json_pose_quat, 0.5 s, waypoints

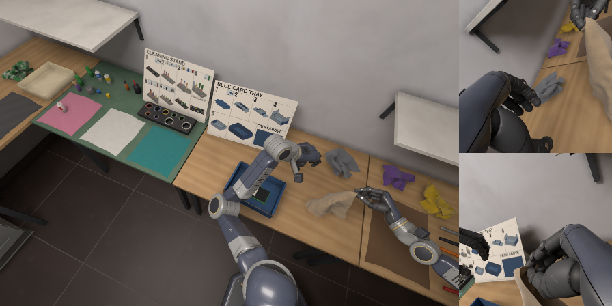R 494 -36 277, 9 93 -35, 98 -2 21, 0, tips 16 48 121, 22 57 126, 5 49 123, -12 49 122, -27 51 109. L 532 167 278, 14 -18 -97, -60 76 -23, 45, tips 15 -17 125, 21 -76 125, 4 -77 125, -13 -78 122, -28 -79 109. Base. Camera 61 334 1004, 48 15 -86, 37 -93 5
{"right": {"position": [0.494, -0.036, 0.277], "rotation": [0.333, -0.544, -0.616, -0.463], "gripper": 0.000, "thumb": [0.016, 0.048, 0.121], "index": [0.022, 0.057, 0.126], "middle": [0.005, 0.049, 0.123], "ring": [-0.012, 0.049, 0.122], "little": [-0.027, 0.051, 0.109]}, "left": {"position": [0.532, 0.167, 0.278], "rotation": [0.038, -0.325, 0.939, -0.110], "gripper": 0.045, "thumb": [0.015, -0.017, 0.125], "index": [0.021, -0.076, 0.125], "middle": [0.004, -0.077, 0.125], "ring": [-0.013, -0.078, 0.122], "little": [-0.028, -0.079, 0.109]}, "base": [0.000, 0.000, 0.000]}

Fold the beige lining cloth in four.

{"right": {"position": [0.497, -0.035, 0.296], "rotation": [0.229, -0.457, -0.740, -0.437], "thumb": [0.017, 0.057, 0.117], "index": [0.020, 0.044, 0.121], "middle": [0.005, 0.048, 0.123]}, "left": {"position": [0.542, 0.160, 0.274], "rotation": [0.030, -0.266, 0.958, -0.101], "gripper": 0.044, "thumb": [0.015, -0.017, 0.124], "ring": [-0.013, -0.077, 0.122], "little": [-0.028, -0.078, 0.109]}}
